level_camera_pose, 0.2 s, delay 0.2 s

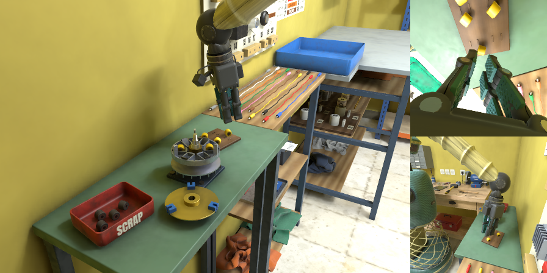R 65 368 854, 19 98 6, -27 -1 96, 17. Camera 1294, 0 46 89, 100 1 0
R516592463519598506473499596017

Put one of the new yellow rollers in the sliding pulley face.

R517597464519598506474499597023
